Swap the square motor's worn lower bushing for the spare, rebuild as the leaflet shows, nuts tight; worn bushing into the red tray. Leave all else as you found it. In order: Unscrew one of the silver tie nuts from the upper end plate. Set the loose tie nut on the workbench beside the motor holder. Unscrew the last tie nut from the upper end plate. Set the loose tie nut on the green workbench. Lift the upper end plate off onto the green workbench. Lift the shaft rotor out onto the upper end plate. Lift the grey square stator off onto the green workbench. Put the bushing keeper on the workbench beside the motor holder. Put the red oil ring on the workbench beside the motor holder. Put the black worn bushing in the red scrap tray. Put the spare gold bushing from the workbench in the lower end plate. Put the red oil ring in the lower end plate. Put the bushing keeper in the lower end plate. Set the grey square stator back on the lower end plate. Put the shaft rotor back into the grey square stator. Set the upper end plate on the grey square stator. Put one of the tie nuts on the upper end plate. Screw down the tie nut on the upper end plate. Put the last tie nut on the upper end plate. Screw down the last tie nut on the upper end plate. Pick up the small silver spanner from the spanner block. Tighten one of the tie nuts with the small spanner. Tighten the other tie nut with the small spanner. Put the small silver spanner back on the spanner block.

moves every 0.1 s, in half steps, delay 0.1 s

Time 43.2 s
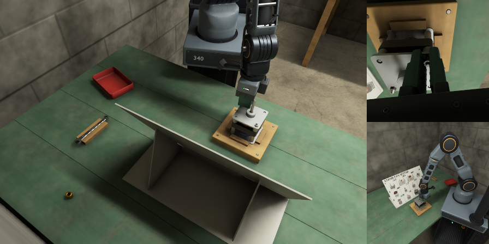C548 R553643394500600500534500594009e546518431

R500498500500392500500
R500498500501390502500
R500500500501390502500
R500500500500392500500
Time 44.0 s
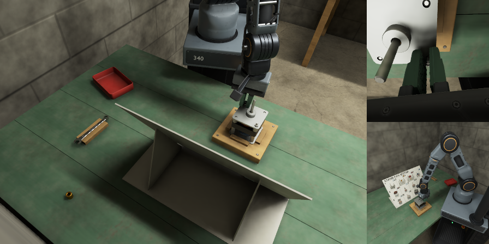C548 R553643394500600500408500538009e546518432

hold
hold
R501478502500506500500
R505460503500518500500
R514470507500548500500
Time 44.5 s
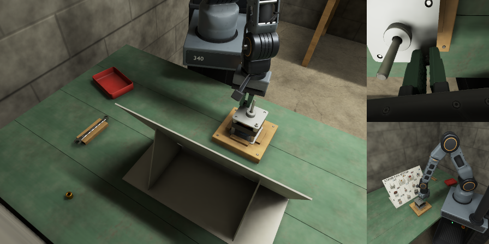C548 R553641394500600500408500539009e545517433

R521492509500578500500
R525502508500592500500
R525500510499596498500
R526500512499598498500
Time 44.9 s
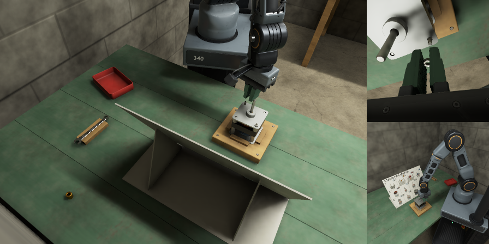C548 R557637395499600500439500579009e546515437

R524500512501598498500
R526500512501598498500
R526500512500596500500
R526500512500596500500
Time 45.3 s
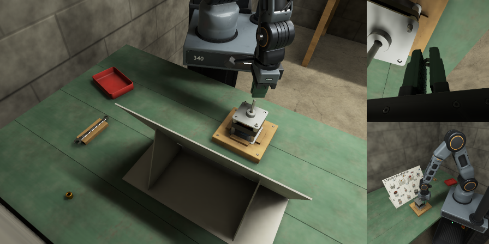C548 R563637398500600500509500600009e549514439

R526500512499598498500
R525500510499598498500
R525500510502598499500
R526502512502598499500
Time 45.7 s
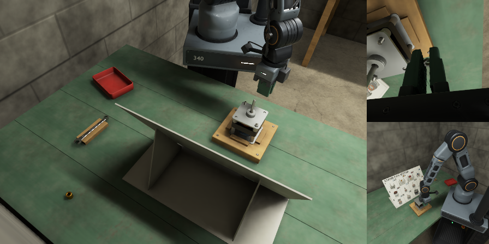C548 R569637400500600500574500567009e551514440

R526502512499598498500
R526500512499598498500
R523502510500596500500
R521516509500584500500
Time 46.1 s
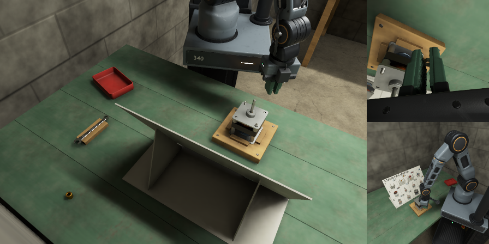C548 R574638403500600500600500499009e554515441

R519534508499566498500
R512562505501546498500
R507586502502528499500
R502596501500512500500
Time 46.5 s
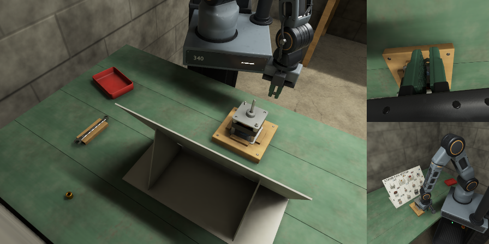C548 R578646405500600500586500449009e560519435

R501594502
R500572500
R500548500
R500524500
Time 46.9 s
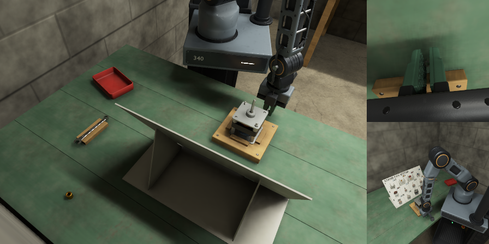C548 R579665405500600501583501445009e568533422

R498512501
hold
hold
hold
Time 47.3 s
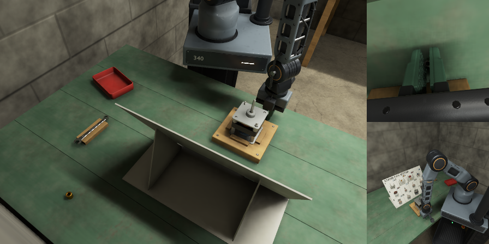C548 R579668405500600500583500445009e570536420

R500500500500500500515
hold
hold
hold
hold
